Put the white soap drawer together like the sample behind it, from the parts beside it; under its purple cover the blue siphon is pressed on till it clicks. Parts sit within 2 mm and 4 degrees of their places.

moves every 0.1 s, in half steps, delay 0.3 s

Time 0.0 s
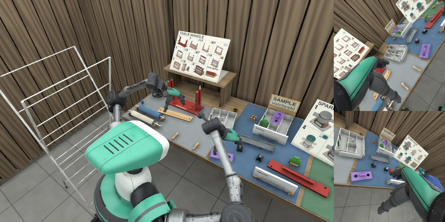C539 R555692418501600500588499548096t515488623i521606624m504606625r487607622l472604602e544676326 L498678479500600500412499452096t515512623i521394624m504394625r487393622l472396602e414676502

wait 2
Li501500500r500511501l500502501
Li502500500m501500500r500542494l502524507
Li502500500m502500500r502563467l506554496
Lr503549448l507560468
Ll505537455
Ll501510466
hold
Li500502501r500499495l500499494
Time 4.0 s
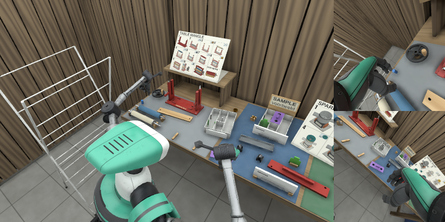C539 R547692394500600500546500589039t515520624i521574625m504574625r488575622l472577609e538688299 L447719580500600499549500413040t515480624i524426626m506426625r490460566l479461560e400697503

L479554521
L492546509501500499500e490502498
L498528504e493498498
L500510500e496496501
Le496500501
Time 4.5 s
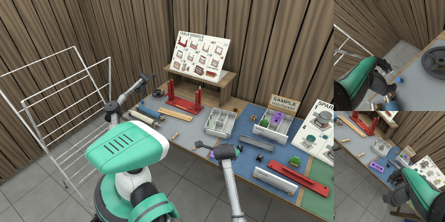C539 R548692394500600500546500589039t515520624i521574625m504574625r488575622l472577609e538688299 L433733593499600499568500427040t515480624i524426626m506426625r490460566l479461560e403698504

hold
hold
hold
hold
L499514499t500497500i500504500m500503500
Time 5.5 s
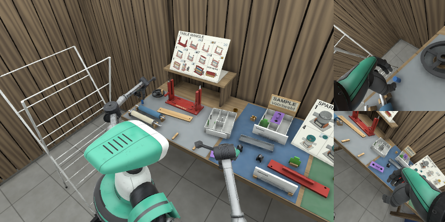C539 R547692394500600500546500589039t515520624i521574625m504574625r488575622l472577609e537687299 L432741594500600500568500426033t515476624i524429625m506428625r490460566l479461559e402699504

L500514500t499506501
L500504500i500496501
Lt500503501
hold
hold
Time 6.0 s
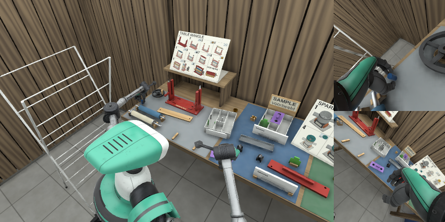C539 R547692394500600500546500589039t515520624i521574625m504574625r488575622l472577609e537687299 L432749593500600500568500426030t515475624i524431625m506430625r490460566l478461559e401700504

L501496501t500494500i500505500m500504500
L503494500
L503494500t500495500i500505500m500504500
Lt500496500i500505500m500504500
Lt500496500i500505500m500504500
Lt500496500i500505500m500504500
Lt500496500i500505500m501505500
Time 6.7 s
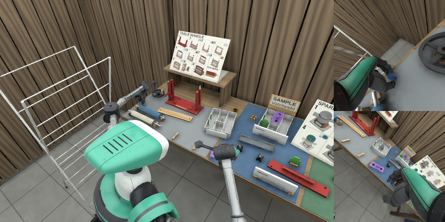C539 R547692394500600500546500589039t515520624i521574625m504574625r488575622l472577609e537687299 L432749593500600500568500426023t515472624i524434625m506433625r490460566l478461560e401700504

Lt500501500i500501500
Lm500505500
L500498500t501495499i499503499m500501500
L500484500t501488497i499506498m500501498r500499498l501500498
L500468500t501488497r500500497
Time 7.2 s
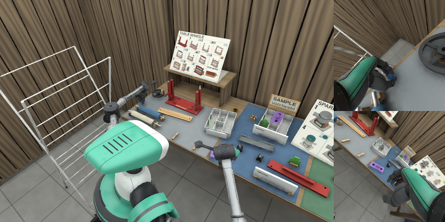C539 R547692394500600500546500589039t515520624i521574625m504574625r488575622l472577609e537687299 L432748593500600500568500426014t515468625i524440626m507439625r490460566l478461560e401700504

L499448499m499503498r500500497l501499497
L499430499i499506498r500500497
L493414493r500500497l501500498
L486410481t502489497i499507498m500504499r500500497l500500498
L468426459t502488497r500500497l500500498
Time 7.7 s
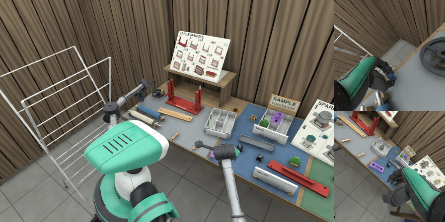C539 R547692394500600500546500589039t515520624i521574625m504574625r488575622l472577609e537687299 L432742594500600500568500426012t514467624i524440626m506439625r490460563l479461557e401699504

L454448439t502487496i499508497m500505498l500500498
L445472429t502488496r500499497l500499498
L445490426l500499498e431540462
L449500431i498508498l500499498e443540463
L455502441r499499499e454538466
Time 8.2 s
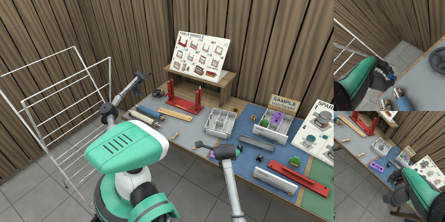C539 R548692394500600500546500589039t515520624i521574625m504574625r488575622l472577609e537687299 L426723586500600500568500426011t514466624i524440626m506440625r490460559l479460554e394699501

L465500451
L471502462
L486502478r500498499
L496502493
hold
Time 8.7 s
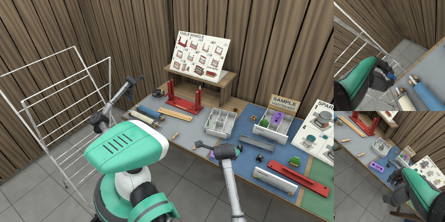C539 R548692394500600500546500589039t515520624i521574625m504574625r488575622l472577609e537687299 L415721570500600501568500426010t514466624i525441626m506440624r490459557l478459551e380709492

hold
hold
B503498499
B509494496
Lt504489497i497509497m500504499l500499500 B516490493
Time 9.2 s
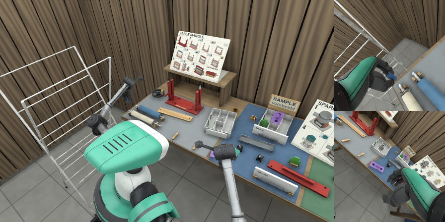C539 R548692394500600500546500589039t515520624i521574625m504574625r488575622l472577609e537687299 L412722566500600500568500426010t514466624i525441626m506440624r490457556l478459551e378710490

B521487490
B527483488
B532480486
B536477485
B538475483
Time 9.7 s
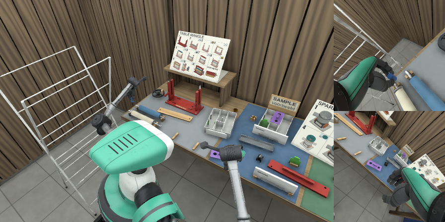C539 R554692391500600500548500588039t515520624i521574625m504574625r488575622l472577609e543687296 L422722566500600500566500425011t515466624i524440626m506441625r490457556l478458551e387710491

B541474482
B542473481
B542473481
B541473481
B540475482
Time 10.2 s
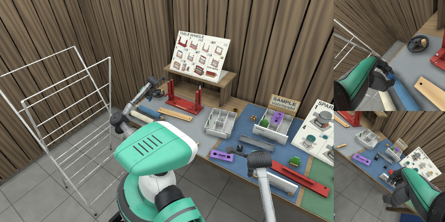C539 R578692382500600500553500585039t515520624i521574625m504574625r488575622l472577609e560687288 L456722564500600500562500421011t515466624i524440626m506441625r490457556l478458551e416710491

B537476484
B533479486
B528482487
B523486489
Lt502488497m500503499 B517489493
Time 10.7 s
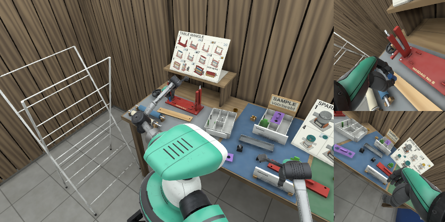C539 R603692370500600500558500581039t515520624i521574625m504574625r488575622l472577609e579687277 L494721560500600500557500418011t515466624i524440626m506441625r490457556l478458551e449710490

B510493496
hold
hold
hold
hold
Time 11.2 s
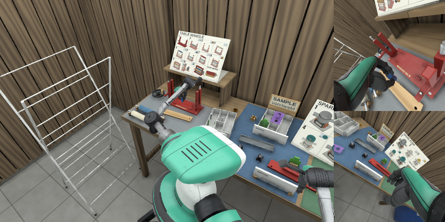C539 R616692363500600500561500579039t515520624i521574625m504574625r488575622l472577609e589687271 L513722556500600500554500416011t515466625i523440626m506441625r490457556l478458551e466710488

L503498500
hold
hold
hold
hold
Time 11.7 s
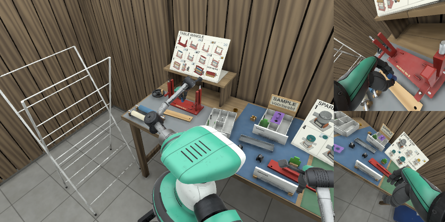C539 R616692363500600500561500579039t515520624i521574625m504574625r488575622l472577609e589687271 L513722556500600500554500416011t515466625i523440626m506441625r490457556l478458551e466710488

hold
L502500497
L507500485500506500500
L513500470500512500500
L524498450500522500500
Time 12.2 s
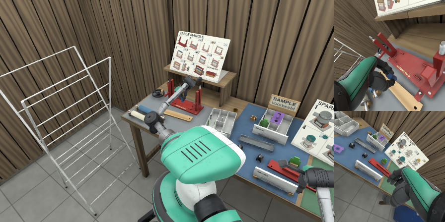C539 R616692363500600500561500579039t515520624i521574625m504574625r488575622l472577609e589687271 L513721556500600500554500416011t515466625i523440626m506441625r490457556l478458551e466710488

L535498433500528500500e474502485
L543500419500534500500e468488483
L549500414500536500500e473478486
L557498415497538500500
L564500418497538500500
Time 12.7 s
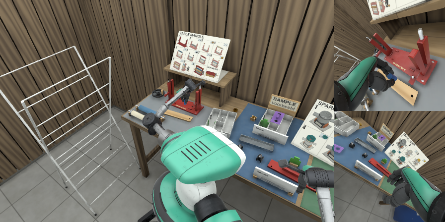C539 R616692363500600500561500579039t515520624i521574625m504574625r488575622l472577609e589687271 L518721547500600500541500409011t515466625i523440626m506441625r490457556l478458551e462711486

Re501502498 L575500427498538499500e503468505
L585500434498538499500
L595500450498538499500
L603500469498536499500
L608498495498536499500
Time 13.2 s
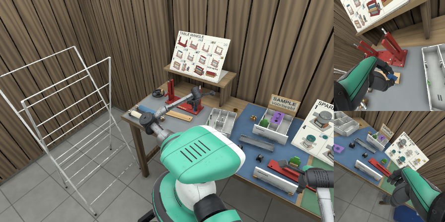C539 R616692363500600500561500579039t515520624i521574625m504574625r488575622l472577609e589687271 L532721527499600501512501401011t515466625i523440626m506441625r490457556l478458551e459706484

L607500515498536499500e572488531
L603500527500534500500
L599504529501532498500
L583512527502526497500
L564524522501518498500
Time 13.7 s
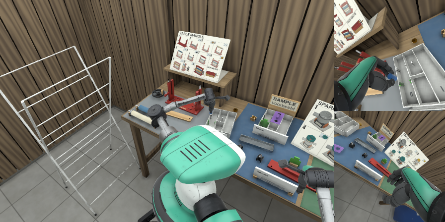C539 R616692363500600500561500579039t515520624i521574625m504574625r488575622l472577609e589687271 L560721520499600500475499403011t515466625i523440626m506441625r490457556l478458551e474700492

L540532514501508498500
L521532509
L506522505
Lt501488496i498510496
hold
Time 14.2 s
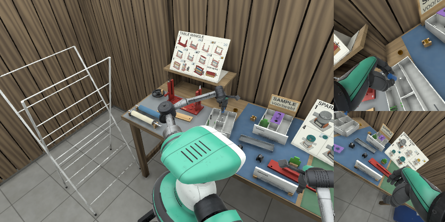C539 R616692363500600500561500579039t515520624i521574625m504574625r488575622l472577609e589688271 L580726526499600500456499410011t515466625i523440626m506441625r490457556l478458551e487699496

hold
hold
L498510503501500496500t504488496i499508497
L496522505501498493500
L493528505t505490497i499507498m500502499
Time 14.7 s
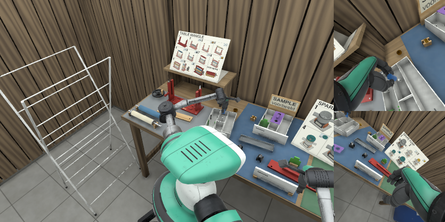C539 R616692363500600500561500579039t515520624i521574625m504574625r488575622l472577609e589688271 L581729527500600500457500410010t513466624i523442625m506441625r490457556l478458551e487699496

L498528503500500497500t504492498i499506498
L499528502
L500522500i498507498
L500512500
hold
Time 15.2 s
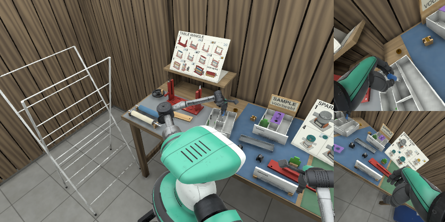C539 R616692363500600500561500579039t515520624i521574625m504574625r488575622l472577609e589688271 L581734528503600501457502410011t514466624i524441625m506440625r490457556l478458551e484700496

L498500499
hold
hold
hold
L500502500t504487496i498509496m500504498l501501500
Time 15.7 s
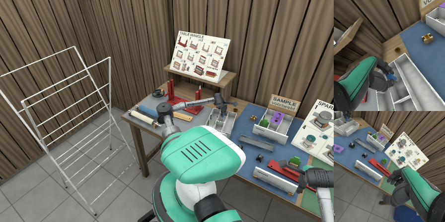C539 R616692363500600500561500579039t515520624i521574625m504574625r488575622l472577609e589688271 L580738528503600500457502410011t514467624i524441626m506440625r490457556l478458551e484700495

L501506498504500501500t504483495i498511496m500506498
L501510498t504482494
L501510498
L500510500m500506497
L500510500i497512495
L500512500
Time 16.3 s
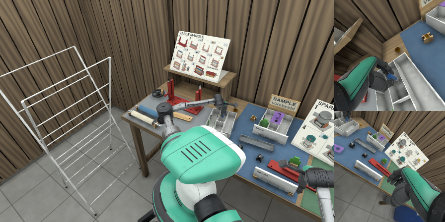C539 R616692363500600500561500579039t515520624i521574625m504574625r488575622l472577609e589688271 L581739528503600502457503410010t514465624i524441625m506441625r490457556l478459551e484700496

L500510500
L498508499
hold
hold
hold
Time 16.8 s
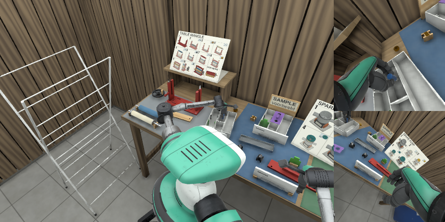C539 R616692363500600500561500579039t515520624i521574625m504574625r488575622l472577609e589688271 L581742528503600502457503410010t514465624i523441625m506441625r490457556l478459551e484700495

L500500500t504481493i498513495m500507497l500499500
L500504500t505480493m500508497
L500508500
L500510500i497513495
L500508500
L500508500
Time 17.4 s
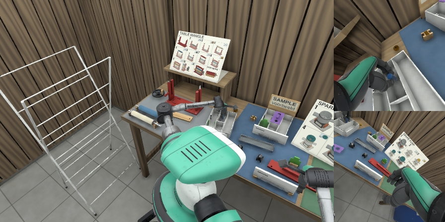C539 R616692363500600500561500579039t515520624i521574625m504574625r488575622l472577609e589688271 L581743528503600502457503410009t514465624i524442625m506441625r490457556l478458551e483701495

L500510500
L498510499
L498510499
L500510500
L500512500t504478492i497514495m500508496
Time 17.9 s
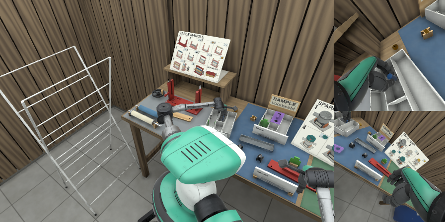C539 R616692363500600500561500579039t515520624i521574625m504574625r488575622l472577609e589688271 L581745528503600502457503410009t515465624i524441625m506441625r490457556l478458551e483701495

L500518500t505475490i497516494m500510495
L500522500t505473488i497517493m500511495
L500526500t506471487i496518492
L502502501500500500500
L502500501499500502500t504471487i497515494m499513494
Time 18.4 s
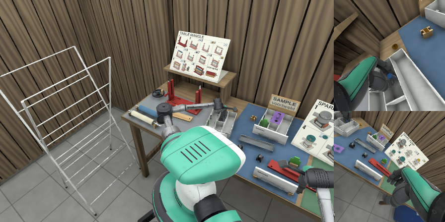C539 R615692363500600500561499579039t515520624i521574625m504574625r488575622l472577609e589688271 L581746528504600503457504410009t514465624i524442625m506441624r490457556l478458551e483701495

L502502501
hold
hold
hold
L498500499499500502500
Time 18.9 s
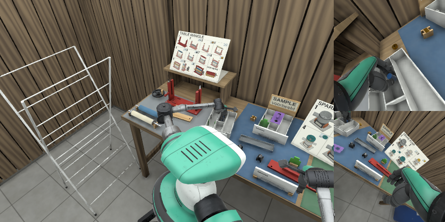C539 R616692363500600500561500579039t515520624i521574625m504574625r488575622l472577609e589688271 L581747528503600503458504410008t514465624i525442625m506441625r490457556l478458551e483701495

L498498499
L500496500
L500494500
hold
hold
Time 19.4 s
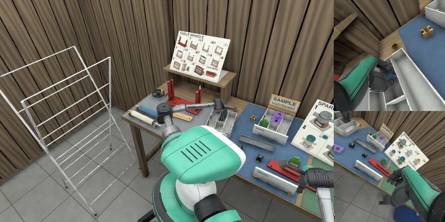C539 R616692363500600500561500579039t515520624i521574625m504574625r488575622l472577609e589688271 L581747528503600503458504409008t514464624i526442625m506441625r490457556l478458551e483701495

hold
L500498500t503485495i497508497m500507497
L500500500t501500500i500501500m500501500
Lt500501500i500499500m500499500
Lt500501500i500498500m500498500
Lt500501500i500498500m500498500
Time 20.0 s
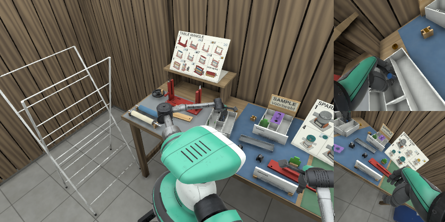C539 R616692363500600500561500579039t515520624i521574625m504574625r488575622l472577609e589688271 L581746528503600503458504409008t514464624i525442625m506441625r490457556l478458551e483701495

L498496499t500502500i500497500m500497500
L498482499t501508500i500491500m500491500r500502503l501502502
L501464498t501513500i499487500m500487500r500501503l500501503
L502438497m500491500r500502506l501502505
L509422489i498495500r500500504l500501504
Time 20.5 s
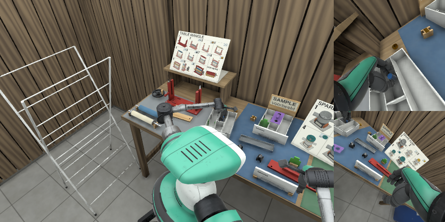C539 R616692363500600500561500579039t515520624i521574625m504574625r488575622l472577609e589688271 L581746528503600503458504409016t514468624i526438626m506437625r490457556l478458551e483701495

L523420467500502500500r500500502
L540432445r500500502l500500502
L557458428499504502500
L564484418499506502500r500500502l500500502
L566498412499506502500r500500502
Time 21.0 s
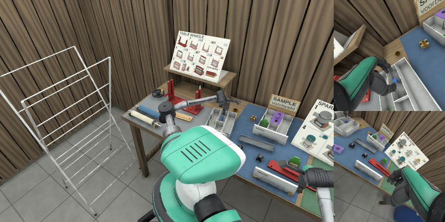C539 R616692363500600500561500579039t515520624i521574625m504574625r488575622l472577609e589688271 L584729523503600503457504410040t515480624i524426626m506426625r490458562l478460557e487699496

L566500412499504502500l501500501e574490500
L567502411499504502500r500501501
L567500411500506500500r500501501l501501501
L565502411500506500500
L566502412500506500500
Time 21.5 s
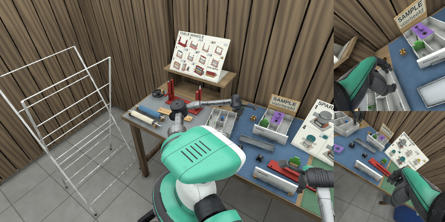C539 R616692363500600500561500579039t515520624i521574625m504574625r488575622l472577609e589688271 L601725501502600501453502412040t515481624i524426626m506426625r490459565l479460559e505698497

L566502412499506502500e587488469
L566500412
L566498412500504500500
L566502412500506500500
L566502412500506500500
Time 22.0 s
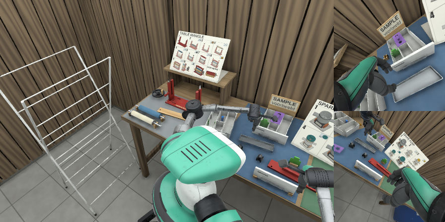C539 R616692363500600500561500579039t515520624i521574625m504574625r488575622l472577609e589688271 L619726478501600501449501414040t515481624i524426626m506426625r490460566l479461560e528696492

L566502412498506499500e574490441
L565500411498506499500e572488434
L566500412e567490428
L565500414500504500500e560492423
L561500418500506500500
